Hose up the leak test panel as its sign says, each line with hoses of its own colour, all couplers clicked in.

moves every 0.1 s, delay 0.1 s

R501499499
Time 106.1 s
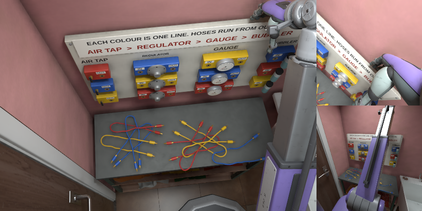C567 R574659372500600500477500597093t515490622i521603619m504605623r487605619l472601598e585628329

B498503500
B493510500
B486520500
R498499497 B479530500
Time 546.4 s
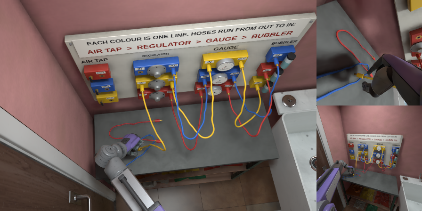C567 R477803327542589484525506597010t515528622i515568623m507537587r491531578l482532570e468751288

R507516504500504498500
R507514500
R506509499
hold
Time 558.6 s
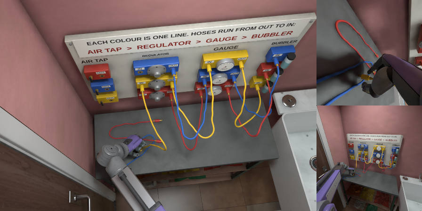C567 R480811328544588481530505595012t515526622i515569623m506536586r491532579l482532570e468758290

R503501499
R506502498
hold
hold
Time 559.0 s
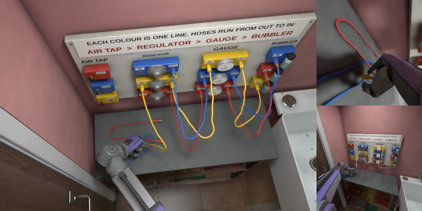C567 R481812327544588481530505595012t515526622i515569623m506536586r491532579l482532570e469759290

hold
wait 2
Rt500504500i500494500
Rt500506500i501493499
hold
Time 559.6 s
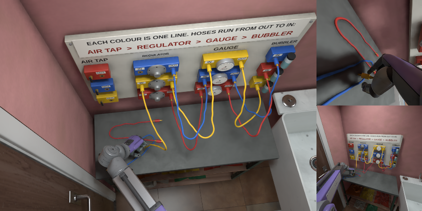C567 R481812327544588481530505595010t515527622i515568623m506536586r491532579l482532570e469759290

Rt500505500
Rt500505500i500501500
Rt500505500
Rt500504500i500502501
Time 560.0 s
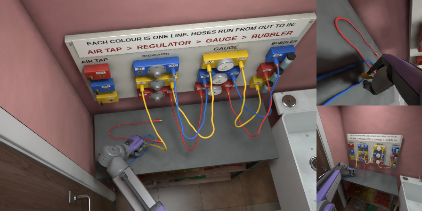C567 R481812327544588481530505595001t515534622i516563622m506536586r491532579l482532570e469759290

Rt500505500
Rt500505500
Rt500505500i500497500
Rt500501499i500495499
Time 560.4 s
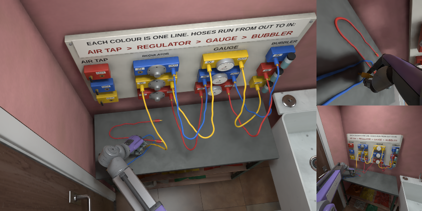C567 R481812327544588481530505595000t515538623i516565623m506536586r491532579l482532570e469759290

Rt500507497i500494499r500499499
Rt502516493i502486497m500499496r500499496l501500498
Rt503524488i504478493m500498496l501499496
Rt503527486i504475491m500498496r500499496
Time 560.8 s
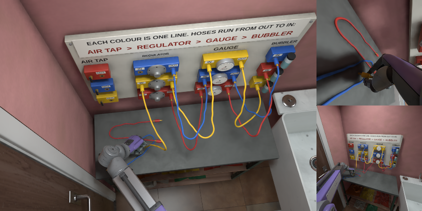C567 R481812327544588481530505595000t515539622i516562622m506536586r491531578l482532569e469759290

Rt503528487i504475491m500498496r500499496l501499496
Rm500498496r500499496l501500496
Rt505527487i502478491m500498496r500499496l501500496
Rt505525489i504481493m500499496r500499496l501500496
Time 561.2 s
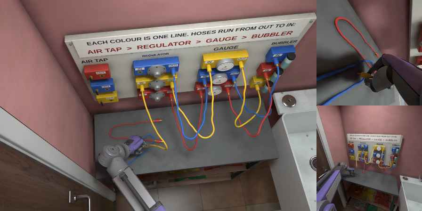C567 R481812327544588481530505595000t513541622i516557621m506535583r492530573l483531564e469759290

Rt503517494i502489497m501499496r500499496l501500496
Rt503516494i501490497m501499496r500499496l501500496
Rt503517494m500499496r500499496l500500497
R500498499t503517494i501489497m500499497
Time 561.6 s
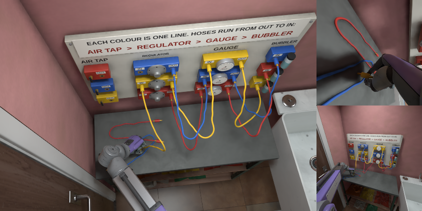C567 R481812327544588481530505595000t513540622i517558622m507535580r492529569l484531559e469759290

R497492498t503509496i501495498m500499499r500500501l500500502
R493485497t502495499i499505501m500500502r500500504l500500505
R490480497t502485499i499512501m500501507r500502509l499501511
R488479496t501483500i499512501l499501507
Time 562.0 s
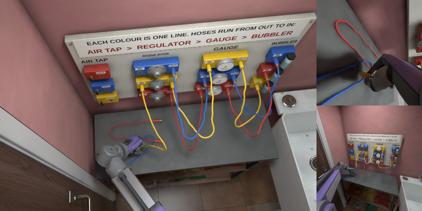C567 R480809327544588482530505595000t514539622i516560622m506535579r492528569l483531559e468757289

R489480497m500501505
R492483497t500495500r499501502l500501502
R496490498r499501502l500501505
hold
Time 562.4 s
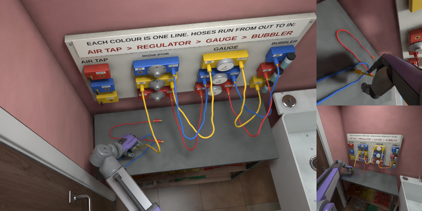C567 R475802326544588482530505595015t515524622i515572623m506536586r492530576l482532567e464750289

Rl500500502
Rl500500501
hold
R500503502501499501500t500504500i500499500
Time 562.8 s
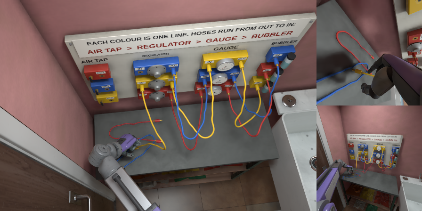C567 R474801326544588482530505595016t515523622i515572623m506536587r491531578l482532570e463750288

R498509507502497502500i500498500
R499515508504496502500i500498500
R501518507504496502500i500497500
R504517504503496501500
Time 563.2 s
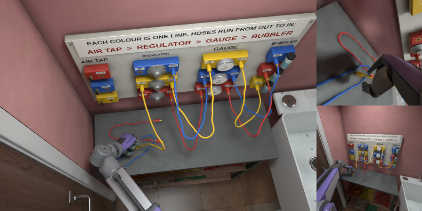C567 R474805328543589485527503596011t515527622i515570623m506536587r491531578l482532570e464753289

R506515501502498501500t500506498i500496499m500500499
R505510499t500501500i500501500m500500501
Rt500502500i500499500m499500500
Rt501511497i502489498m500499497r500499497l501500498
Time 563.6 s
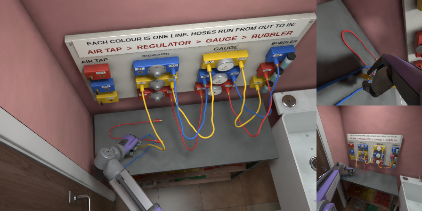C567 R475811329543590489524500597006t515530621i515567622m506536586r491531578l482532570e466758288

Rt502522492i503477494m500498496r501499496l501499496
Rt499495501i499503501m500500501r501500500l500500501
Ri499508501r500501501
Rt500489502i499509501
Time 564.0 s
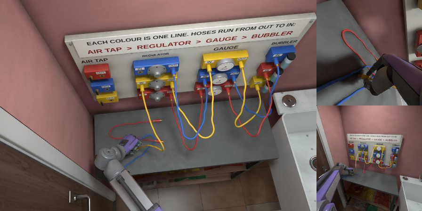C567 R475811329543590489524500597000t515536620i516561622m506535584r492530576l482531567e466759287

Rt500495501i499504500l500501502
Rt500503501i500498500
Rt500507500i501495499
hold
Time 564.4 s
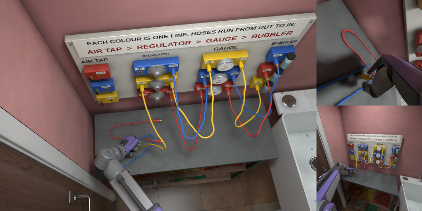C567 R475811329543590489524500597010t515527622i515568623m506536587r491532578l482532570e466759287

Rt500506500i500498500
Rt500504500i499502501
Rt500504500i500501500
Rt500504500i500498500
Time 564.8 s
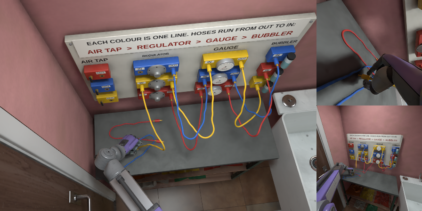C567 R475811329543590489524500597001t515535622i515565623m506536587r491532578l482532570e466759287

Rt500504500
Rt500502500i500499500
Rt501509496i501494499m500500499r500499498l501500499
Rt503519491i503483496m500498496r500499496l501499496
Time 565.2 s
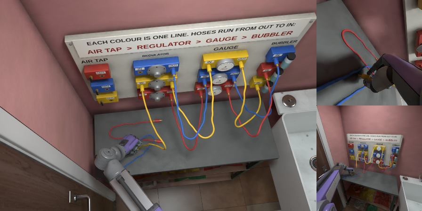C567 R475811329543590489524500597000t515538623i515565623m506536587r491532578l482532570e466759287

Rt502519491i503482495l502499496
Rt502520492i503479494m501498496r500499496l502499496
Rt502520491i503479493m501498496r500499496l502500496
Rt502521490i503479493m500498496r500499496l501499496
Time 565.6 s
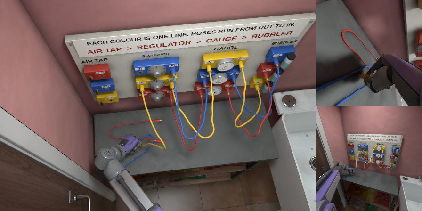C567 R475811329543590489524500597000t516540621i516563622m506535584r491531575l483531566e466759287

Rt502522490m500498496r500499496l501499496
Rt503523489i504479493m500498496r500499496l500499496
Ri504478493m500499496r500499496
Rt501512495i501489497m500499498r500500499l501500500
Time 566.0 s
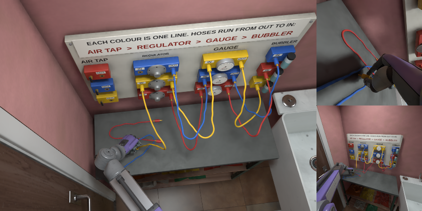C567 R475811329543590489524500597000t515540622i516562622m506534582r492529570l484530560e466759287

Rt500499500i499500500m500500501r500501502l500500502
Ri499501500
Ri499500500
Rt500500499i499500500
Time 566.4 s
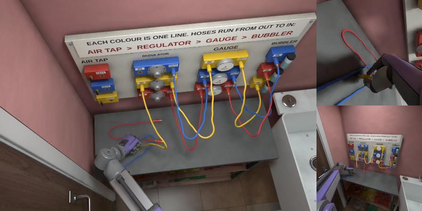C567 R475811329543590489524500597000t515538622i516564623m506534581r492530571l483530561e466759287

Rt500499500i499501500
Rt500498500i500502500
Ri500501500
Rt500498500i500501500m500501501r500500501l500501502
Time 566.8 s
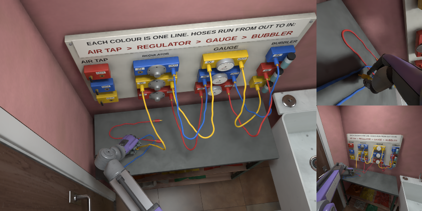C567 R475811329543590489524500597000t515537622i515565623m506534582r492530571l483530561e466759287

Rt500495500i500502500m500501503r500501503l500501504
Rt500494500i500503500m500501503l499501505
Rt500495500m500501503r500501503l499501505
Rt500497500i500501500m500501502r500501503l499501504
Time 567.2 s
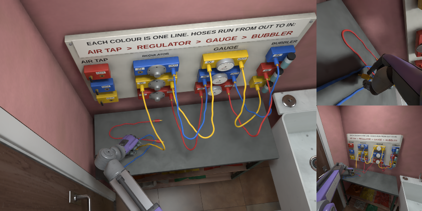C567 R475811329543590489524500597004t515532622i515567623m506535584r492531574l483531564e466759287

Ri500499500
R502500500i500498500r500500502l500501503
R504501499m500500501
R504501499
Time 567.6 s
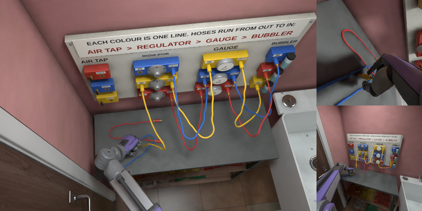C567 R475812329543590489524500597007t515530622i516567623m506536586r492531577l482532569e466759288

Rl500500501
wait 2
Rt500503500
Rt500505500i500498500
hold
Rt500504500i500498500
